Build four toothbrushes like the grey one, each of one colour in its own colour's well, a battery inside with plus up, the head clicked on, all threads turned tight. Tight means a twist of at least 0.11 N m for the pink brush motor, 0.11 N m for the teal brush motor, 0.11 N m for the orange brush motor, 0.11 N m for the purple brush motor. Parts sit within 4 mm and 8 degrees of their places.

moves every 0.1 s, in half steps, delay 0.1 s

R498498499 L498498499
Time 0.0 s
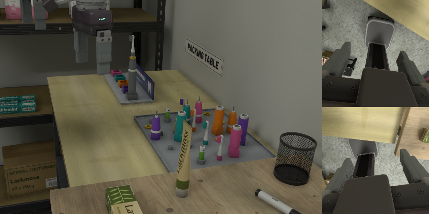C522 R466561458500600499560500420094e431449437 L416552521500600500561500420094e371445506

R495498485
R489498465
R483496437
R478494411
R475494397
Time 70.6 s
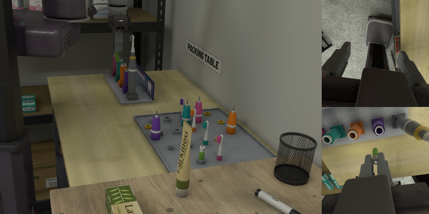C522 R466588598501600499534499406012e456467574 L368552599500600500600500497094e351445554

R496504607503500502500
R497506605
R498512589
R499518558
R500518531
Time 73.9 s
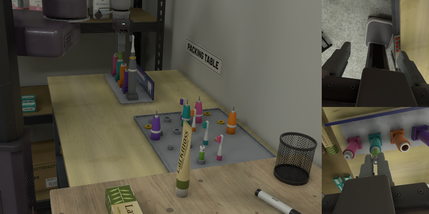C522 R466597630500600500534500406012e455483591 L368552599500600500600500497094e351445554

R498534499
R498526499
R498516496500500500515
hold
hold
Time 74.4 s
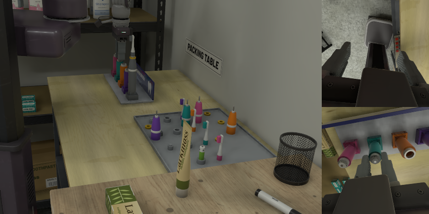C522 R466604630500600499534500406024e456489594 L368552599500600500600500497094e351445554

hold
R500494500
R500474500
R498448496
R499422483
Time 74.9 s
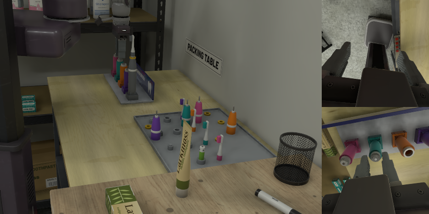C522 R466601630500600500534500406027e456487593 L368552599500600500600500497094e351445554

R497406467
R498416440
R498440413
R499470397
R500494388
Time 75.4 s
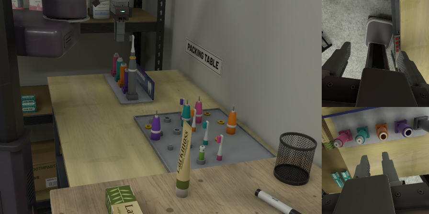C522 R466582615500600501534501406027e454469580 L368552599500600500600500497094e351445554

R503508386498500499500
R508514387
R515516386
R522516386
R531516387
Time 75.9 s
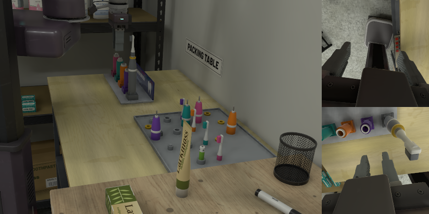C522 R468585586500600501535501406027e457462567 L368552599500600500600500497094e351445554

R539516390
R546516394e544508445 Le500498500
R551516397e542514434 Le500496500
R559516400498500499500e545516433 Le502496501
R564516403e545518433 Le502496501
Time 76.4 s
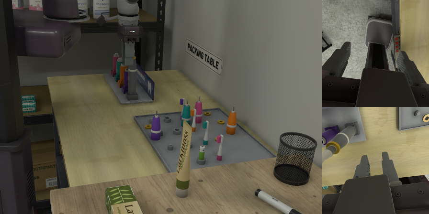C522 R480589559499600501535501406027e468464552 L368552599500600500600500497094e351445554

R567516402e548516436
R567516405497500498500e548518436 Le500498500
R567516405
R567516405
R569514406
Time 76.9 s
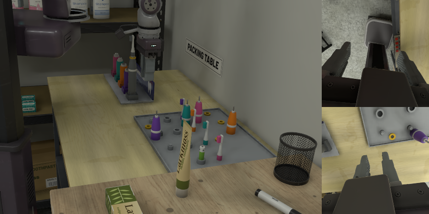C522 R498594535499600501535501406027e480468534 L368552599500600500600500497094e352444555

R566514407
R566514407
R566516407498498499500
R567520410
R563528412
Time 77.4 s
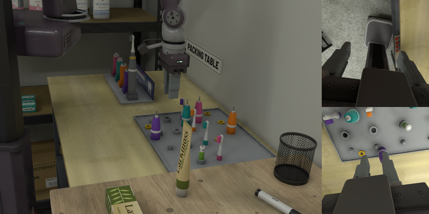C522 R514597514499600501535501406027e490476518 L368552599500600500600500497094e352444555

R558544420
R547558433
R530560457
R512552481
R500530496
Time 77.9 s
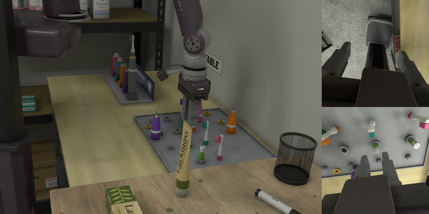C522 R529611495499600501536501407027e499491506 L368552598500600500600500497094e352444555

hold
hold
hold
hold
hold
hold
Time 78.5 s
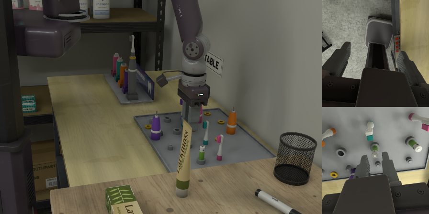C522 R529614495500600500536500407027e500494505 L368552599500600500600500497094e352444555

R499500502
hold
hold
hold
R497510501
R499522502
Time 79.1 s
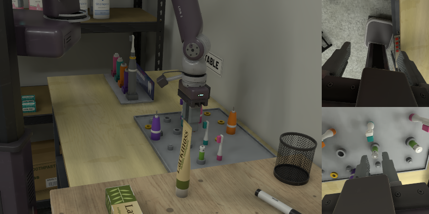C522 R529614495500600500536500407027e500494505 L368552599500600500600500497094e352444555

R499524502
R499518502
R497508501
hold
hold
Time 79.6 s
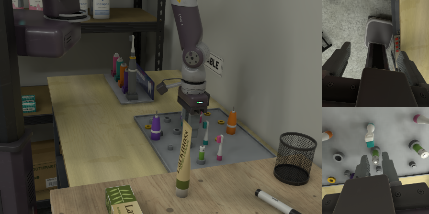C522 R529619495500600500536500407027e501499505 L368552599500600500600500497094e352444555

R498498499500500500473
hold
hold
hold
R499494502
R499476502
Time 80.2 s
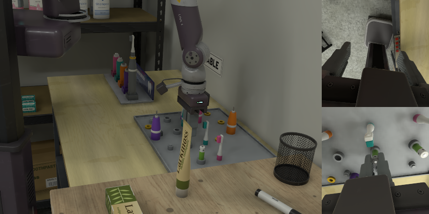C522 R529619495500600500536500407012e501499505 L368552599500600500600500497094e352444555

R495456504
R482436522
R466426542
R449434565500502500500
R437452581
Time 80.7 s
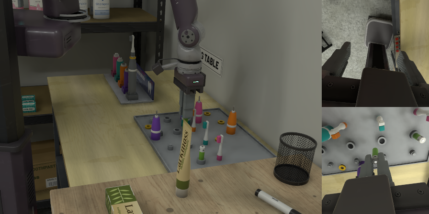C522 R524605501501600500535499406012e497487509 L368552599500600500600500497094e352444555

R432468589
R429476590
R429478590
R428480592
R428480592502502501500
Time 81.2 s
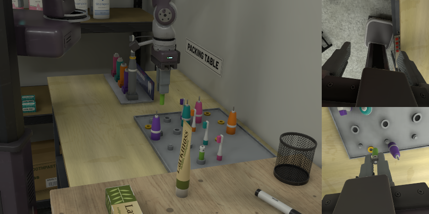C522 R506597525501600499535499406012e488474524 L368552599500600500600500497094e352444555

R428480592
R426480590
R425480592
R427480593
R427480593
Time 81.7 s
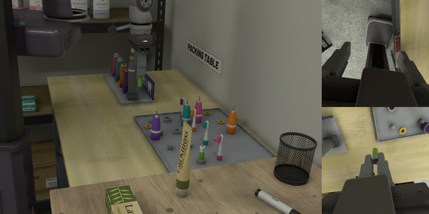C522 R488592548501600499534499406012e476467541 L368552599500600500600500497094e352444555

R430480595503502502500
R433482598
R443482601e452492550
R453478608e453494541
R464478610e464498541
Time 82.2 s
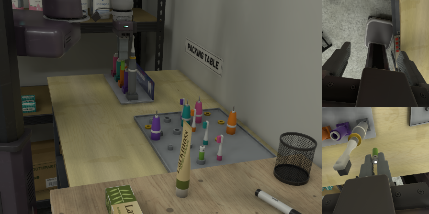C522 R472587574501600499533499406012e461463557 L368552599500600500600500497094e352445554

R474478612502502504500e477504544
R490480612e490510546
R502486613e498518548
R509510605e506536558
R510534592e511552561 Le498500499
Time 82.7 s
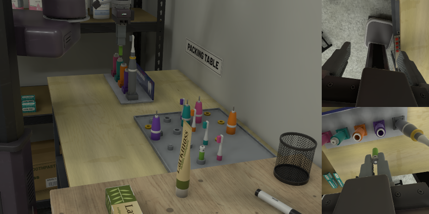C522 R469582600500600499532499405012e456465569 L368552599500600500600500497094e352444554

R507546559
R501546524503502499500
R498530503
hold
hold
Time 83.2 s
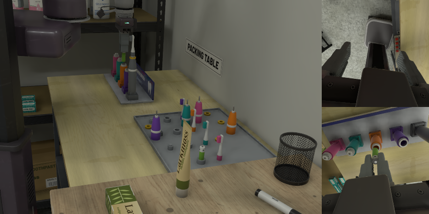C522 R470593614500600500531500405012e458476580 L368552599500600500600500497094e351445554

hold
R501506498
R502510497
R502508497
hold
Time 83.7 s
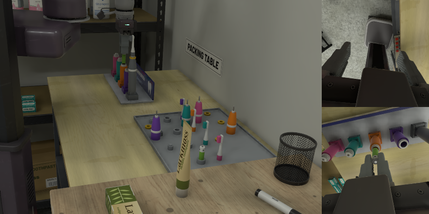C522 R471594613500600500532500405012e458477580 L368552599500600500600500497094e352445554

hold
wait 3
R498496496
hold
hold
hold
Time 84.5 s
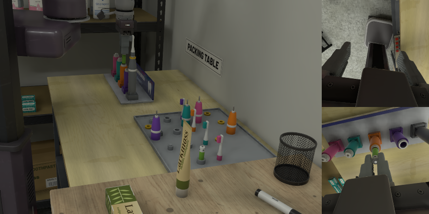C522 R471594613500600500531500405012e458477580 L368552599500600500600500497094e351445554

R498500499
R500504500
R500506500
R498506499
hold
hold
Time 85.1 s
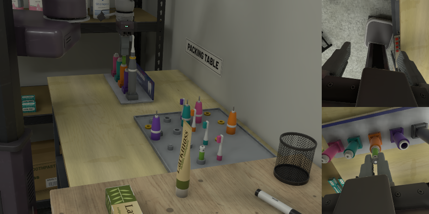C522 R471595613500600500531500405012e459478581 L368552599500600500600500497094e351445554

R499498497
hold
R499500497
R498512499
R498526499
R499534497
R499534497
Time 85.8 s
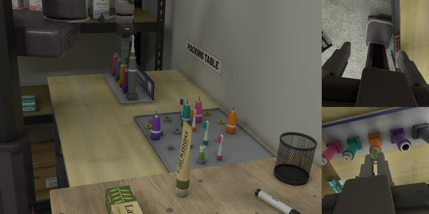C522 R471598613500600500531500405012e459481582 L368552599500600500600500497094e352445554

R499524497
R498514496500500500515
hold
R498500499
hold
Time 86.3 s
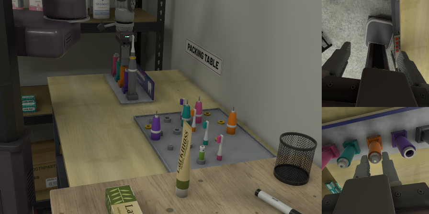C522 R471605613500600500532500405027e460485585 L368552599500600500600500497094e351445554

R498494499
R498474499
R498448499
R499420497
R499400497
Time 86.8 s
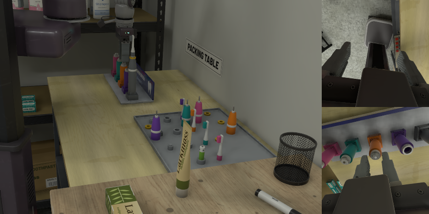C522 R471600613500600500531500405027e459481583 L368552599500600500600500497094e352445554

R498392499
R499390497
R502390489
R508396477499498502500
R521414452
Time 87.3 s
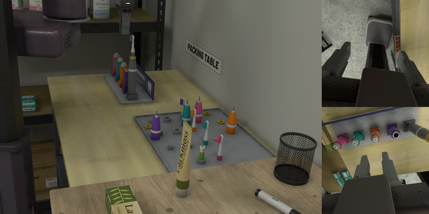C522 R471575613500600500531500405027e454463570 L368552599500600500600500497094e352445554

R533440426
R542474408498500499500
R546504401
R546522401
R544528400
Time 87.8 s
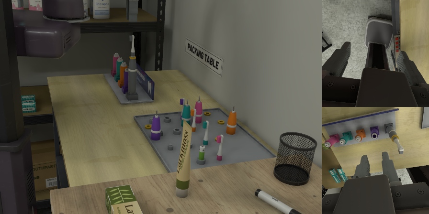C522 R480560594500600501532501405027e454453553 L368552599500600500600500497094e352445554

R545528399
R545528399
R545528399
R545530399
R544530400498500496500
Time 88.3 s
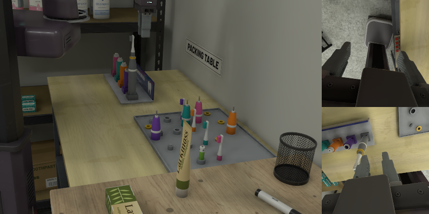C522 R492568568499600501532501405027e460454544 L368552599500600500600500497094e352445554

R544530400
R544530400
R544530397
R545528399497498498500
R543528399
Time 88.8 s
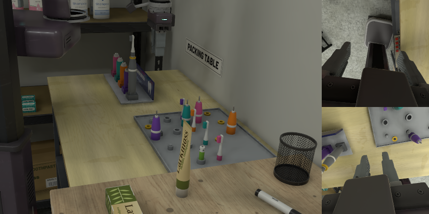C522 R504576542500600501532501405027e471458534 L368552599500600500600500497094e351445554

R543530399
R543530399
R543530399
R544530400
R544530400
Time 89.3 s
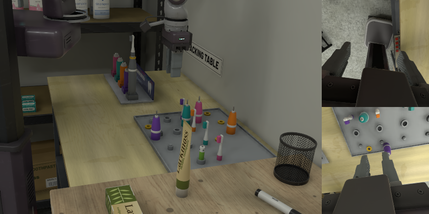C522 R516584517500600501533501406027e483466521 L368552599500600500600500497094e351445554

R542530401
R540530403
R542532404
R540540407
R537552412
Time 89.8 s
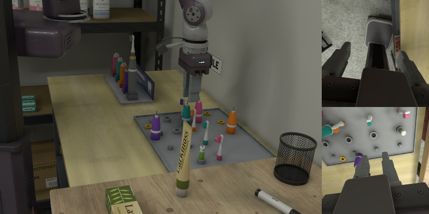C522 R528592491499600501533501406027e492478505 L368552599500600500600500497094e351445554

R532568428
R523580446
R510574469
R503554488497498498500
R499530497
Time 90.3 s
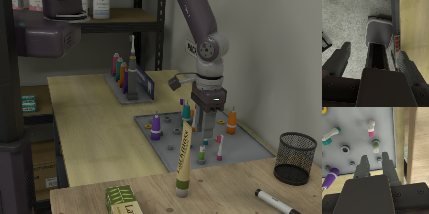C522 R536608475499600501533501406027e499497494 L368552598500600500600500497094e351445554

hold
hold
hold
hold
hold
R498498503
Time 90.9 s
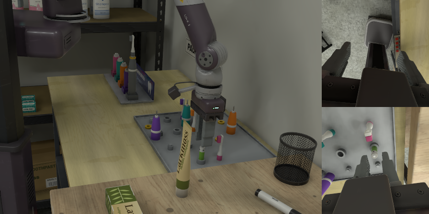C522 R536614474500600500534500406027e500501493 L368552599500600500600500497094e351445554

R498498503
hold
hold
R499512502
R498524503
R496526502
